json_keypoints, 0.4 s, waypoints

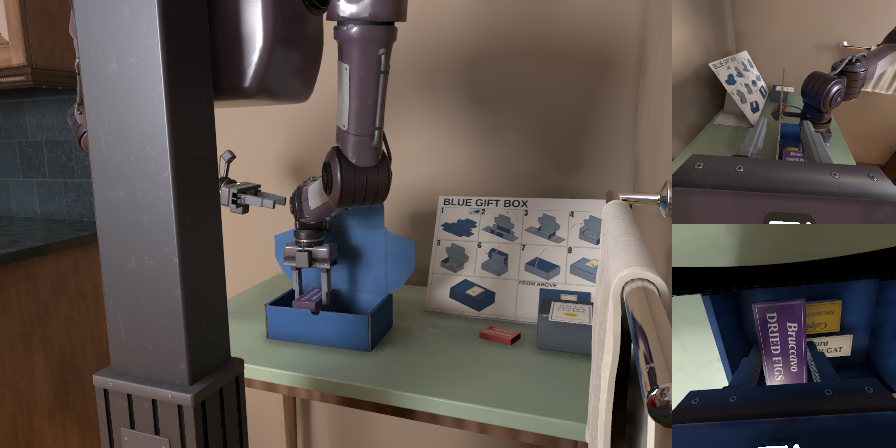R 399 44 858, 0 -1 -100, 3 -100 1, 54. L 470 166 1058, 3 -98 -17, -100 -3 0, 44. Base. Camera -649 -485 1226, 90 40 -17, 40 -92 -3
{"right": {"points": [399.7, 44.7, 977.8, 398.2, 81.0, 857.5, 400.8, 6.7, 858.1]}, "left": {"points": [466.2, 284.5, 1078.9, 437.9, 165.4, 1058.0, 502.0, 167.4, 1058.0]}, "base": [0.0, 0.0, 0.000]}

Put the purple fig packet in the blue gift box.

{"right": {"points": [399.2, 41.7, 939.1, 397.7, 86.5, 819.2, 400.7, -2.9, 819.1]}, "left": {"points": [465.3, 283.1, 1079.6, 437.0, 164.0, 1058.6, 501.1, 166.0, 1058.6]}, "base": [0.0, 0.5, 0.000]}
